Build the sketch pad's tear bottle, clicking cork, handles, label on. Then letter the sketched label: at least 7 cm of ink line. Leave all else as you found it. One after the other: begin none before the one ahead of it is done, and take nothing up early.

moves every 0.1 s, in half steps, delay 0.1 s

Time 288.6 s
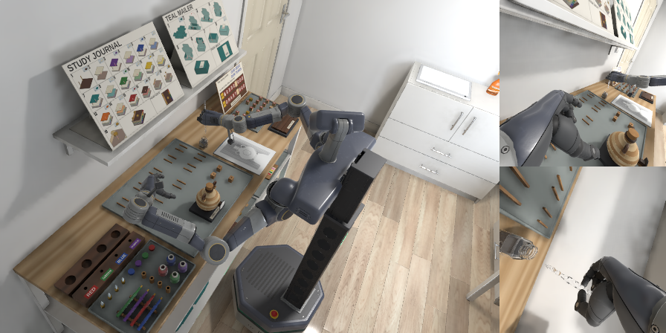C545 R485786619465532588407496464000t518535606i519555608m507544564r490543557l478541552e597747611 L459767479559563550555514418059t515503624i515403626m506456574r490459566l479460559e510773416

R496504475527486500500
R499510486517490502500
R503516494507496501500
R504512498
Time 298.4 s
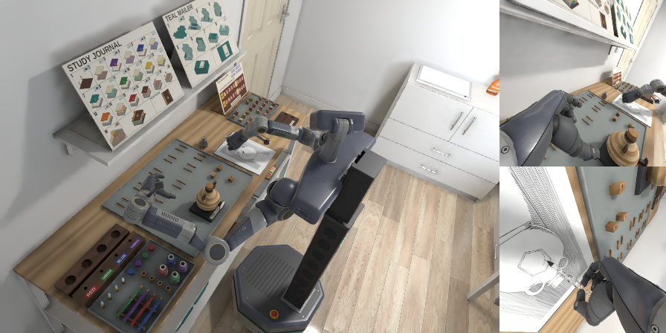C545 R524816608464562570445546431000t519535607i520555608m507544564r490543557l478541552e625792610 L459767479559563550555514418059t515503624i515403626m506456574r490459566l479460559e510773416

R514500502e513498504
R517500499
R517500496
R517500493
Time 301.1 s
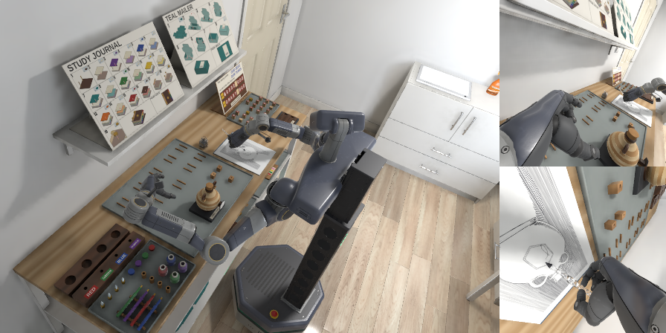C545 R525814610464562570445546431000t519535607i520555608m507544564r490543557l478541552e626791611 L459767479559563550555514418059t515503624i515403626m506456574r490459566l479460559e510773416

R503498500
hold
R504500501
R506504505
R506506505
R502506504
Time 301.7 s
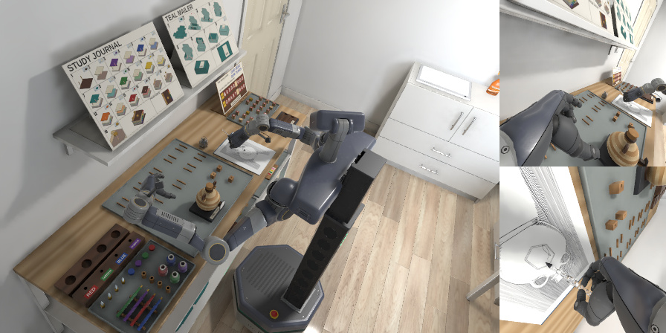C545 R526814611464562570445546431000t519535607i520555608m507544564r490543557l478541552e627791610 L459767479559563550555514418059t515503624i515403626m506456574r490459566l479460559e510773416

R500504503
R500504500
R504502498
R510500495
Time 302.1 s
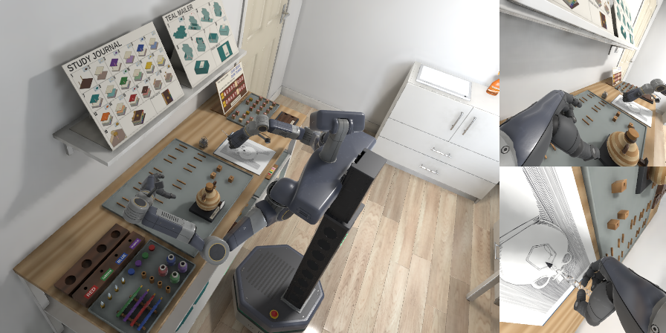C545 R525816611464562570445546431000t519535607i520555608m507544564r490543557l478541552e627792610 L459767479559563550555514418059t515503624i515403626m506456574r490459566l479460559e510773416

R514500494
R515500495
R515500495
R515500492
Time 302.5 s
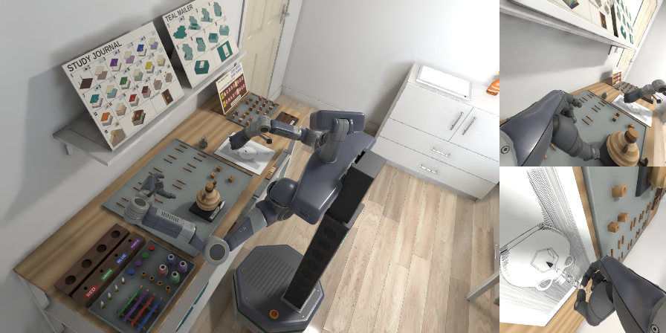C545 R528816610464562570445546431000t519535607i520555608m507544564r490543557l478541552e629793610 L459767479559563550555514418059t515503624i515403626m506456574r490459566l479460559e510773416

R515500492
R515500495
R512500495
hold
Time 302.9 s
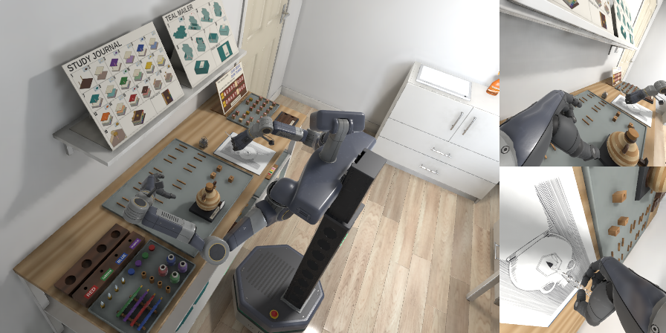C545 R531816608464562570445546431000t519535607i520555608m507544564r490543557l478541552e631794609 L459767479559563550555514418059t515503624i515403626m506456574r490459566l479460559e510773416

R503496500
R506490500
R503486503
R495484509
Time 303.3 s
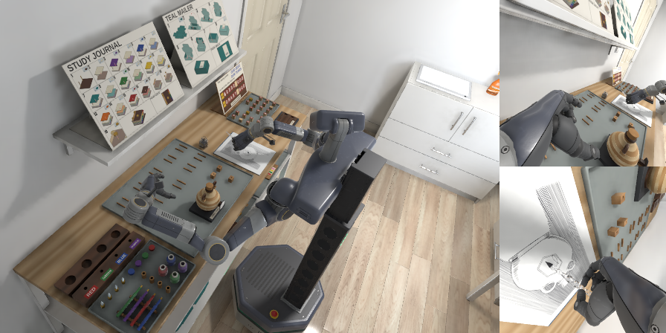C545 R531815608464562570445546431000t519535607i520555608m507544564r490543557l478541552e632794609 L459767479559563550555514418059t515503624i515403626m506456574r490459566l479460559e510773416

R484488515
R477494520e482484508
R480498517
hold
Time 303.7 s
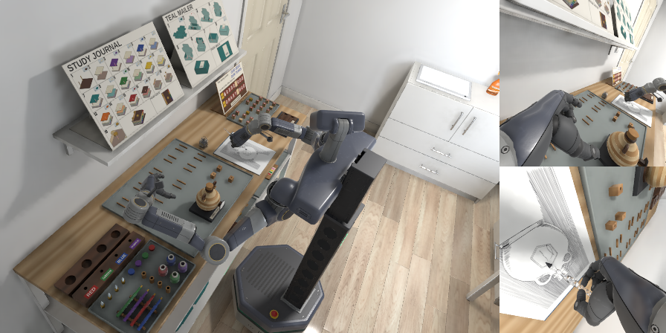C545 R527813612464562570445546431000t519535607i520555608m507544564r490543557l478541552e629791611 L459767479559563550555514418059t515503624i515403626m506456574r490459566l479460559e510773416

hold
hold
hold
R501506501
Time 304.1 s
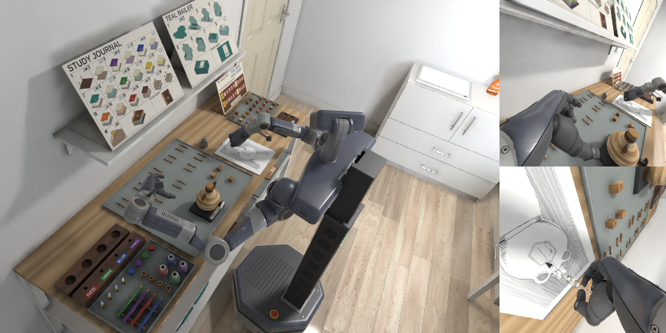C545 R527813612464562570445546431000t519535607i520555608m507544564r490543557l478541552e628791611 L460767479559563550555514418059t515503624i515403626m506456574r490459566l479460559e510773416

R501510501
R501510501
R501506501
R500504500
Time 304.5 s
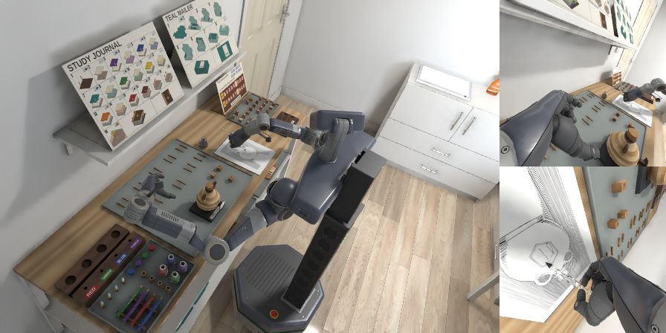C545 R526815612464562570445546431000t519535607i520555608m507544564r490543557l478541552e628792610 L459767479559563550555514418059t515503624i515403626m506456574r490459566l479460559e510773416

R500504500
R505502497
R512500495
R515500495
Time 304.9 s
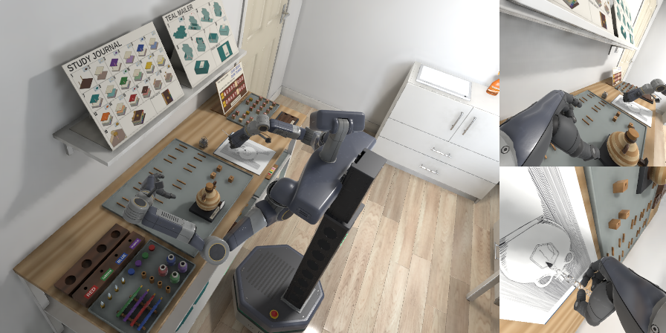C545 R527816612464562570445546431000t519535607i520555608m507544564r490543557l478541552e628792610 L459767479559563550555514418059t515503624i515403626m506456574r490459566l479460559e510773416

R514500494
R514500494
R514500494
R514498494
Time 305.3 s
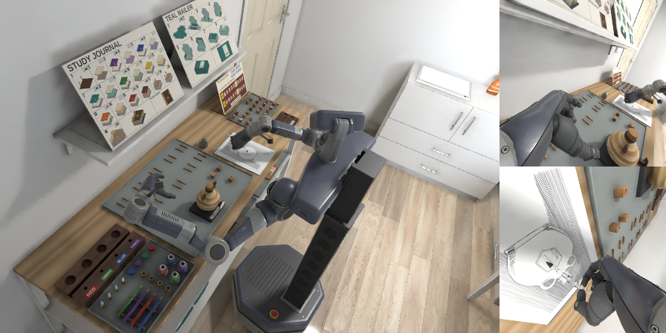C545 R529816611464562570445546431000t519535607i520555608m507544564r490543557l478541552e630793610 L459767479559563550555514418059t515503624i515403626m506456574r490459566l479460559e510773416

R514498494
R511500497
hold
R505500507
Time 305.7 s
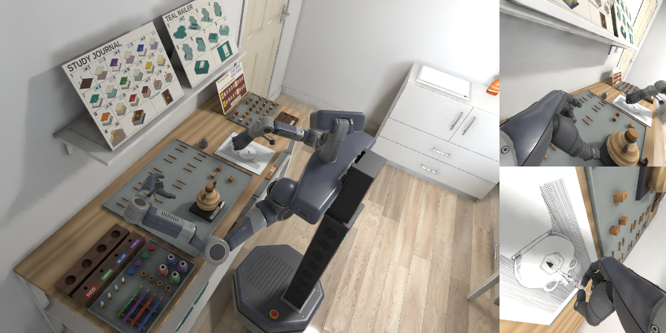C545 R531816610464562570445546431000t519535607i520555608m507544564r490543557l478541552e632794609 L459767479559563550555514418059t515503624i515403626m506456574r490459566l479460559e510773416

R505498510
R503498508
R503498503
R506494500
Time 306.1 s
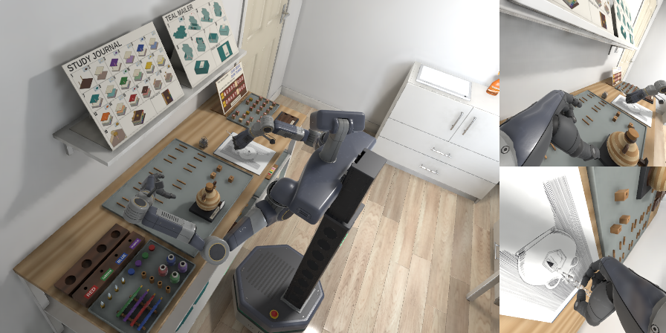C545 R532816611464562570445546431000t519535607i520555608m507544564r490543557l478541552e633794609 L459767479559563550555514418059t515503624i515403626m506456574r490459566l479460559e510773416

R507486498
R503482500
R497480503
R488480505
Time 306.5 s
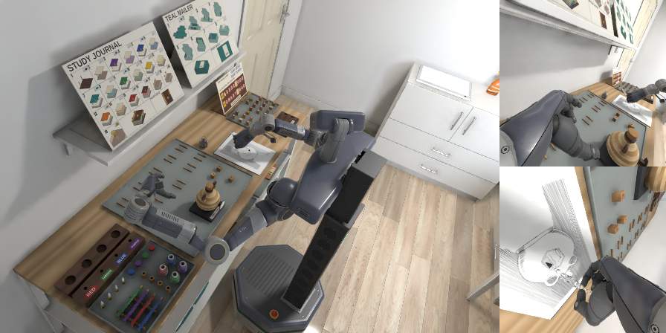C545 R532813611464562570445546431000t519535607i520555608m507544564r490543557l478541552e633793610 L460767479559563550555514418059t515503624i515403626m506456574r490459566l479460559e510773416

R479478508
R481480510
R485484508
hold
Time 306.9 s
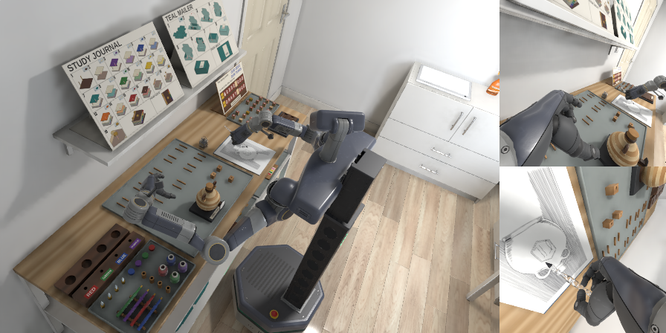C545 R528809613464562570445546431000t519535607i520555608m507544564r490543557l478541552e629790611 L459767479559563550555514418059t515503624i515403626m506456574r490459566l479460559e510773416

R500498500
hold
hold
R499498504496506502500
R493496507492514503500
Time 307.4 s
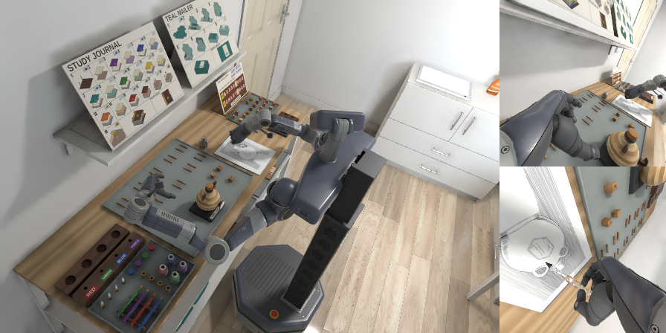C545 R527808613464562570444546431000t519535607i520555608m507544564r490543557l478541552e627789612 L459767479559563550555514418059t515503624i515403626m506456574r490459566l479460559e510773416

R488494511485524505500
R484492515479532508500e477498498
R482492517476536508500
R481492518476538508500
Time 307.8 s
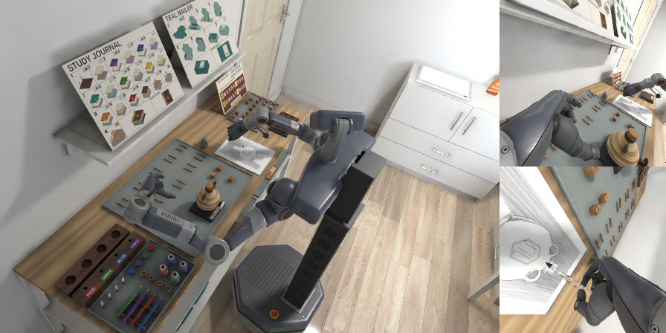C545 R524808616475570567429535438000t519535607i520555608m507544564r490543557l478541552e624789611 L459767479559563550555514418059t515503624i515403626m506456574r490459566l479460559e510773416

R480492520476538508500
R480492520476538508500
R481492521475538510500
R481496521475538510500
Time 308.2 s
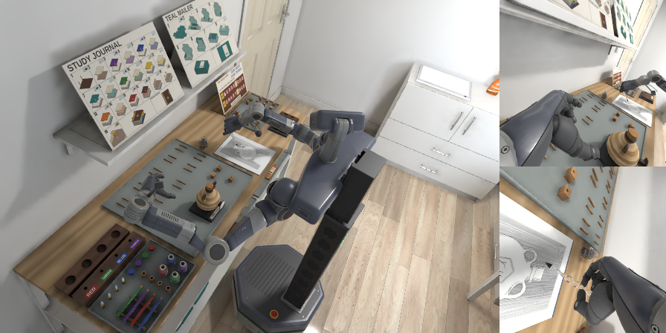C545 R520807620489580558412520457000t519535607i520555608m507544564r490543557l478541552e618789610 L459767479559563550555514418059t515503624i515403626m506456574r490459566l479460559e510773416

R481502521476538508500
R480510522476538508500
R479516524476538508500e478500494
R479520524476538508500
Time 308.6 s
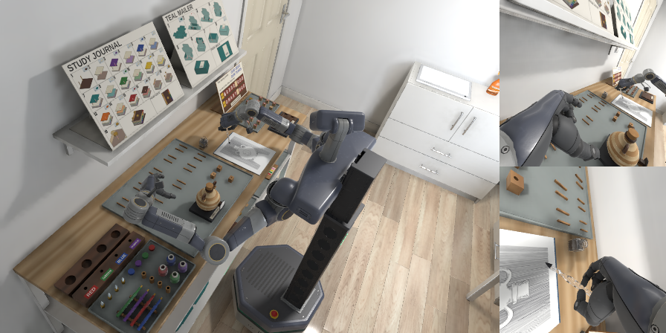C545 R515808624499590544402508481000t519535607i520555608m507544564r490543557l478541552e612790609 L459767479559563550555514418059t515503624i515403626m506456574r490459566l479460559e510773416

R479520524476538508500
R480522525475538510500
R480522525475538510500
R480522525476538508500
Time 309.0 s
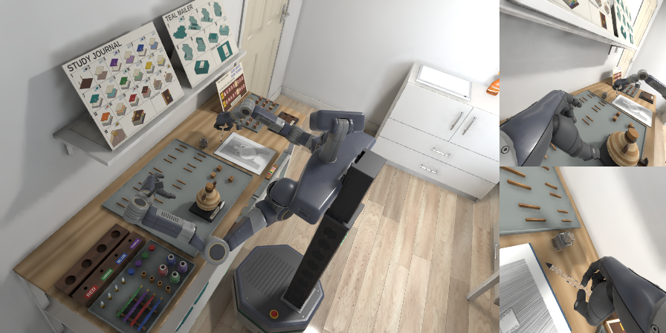C545 R510814629503597525401501510000t519535607i520555608m507544564r490543557l478541552e607790607 L459767479559563550555514418059t515503624i515403626m506456574r490459566l479460559e510773416

R480522525476538508500
R479520524476536508500
R484522521481532507500
R488524516485526505500
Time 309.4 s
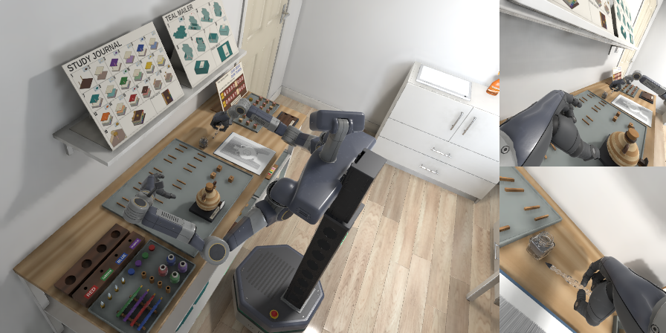C545 R505819633502600506407500537000t519535607i520555608m507544564r490543557l478541552e602790604 L459767479559563550555514418059t515503624i515403626m506456574r490459566l479460559e510773416

R495532509490514505500
R500538503497506503500
R501532501
R501522501
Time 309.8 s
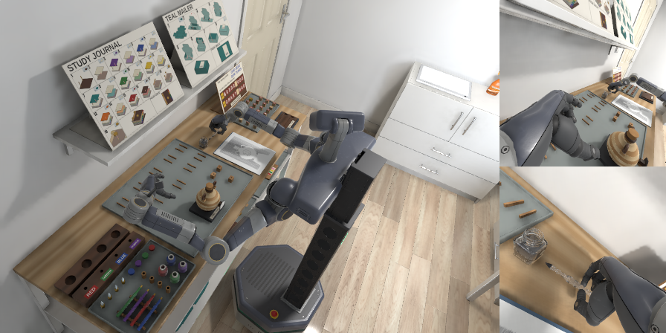C545 R504826635500600500411500546000t519535607i520555608m507544564r490543557l478541552e600792602 L459767479559563550555514418059t515503624i515403626m506456574r490459566l479460559e510773416

R503518500e501500501
R503514500
R504506501
hold
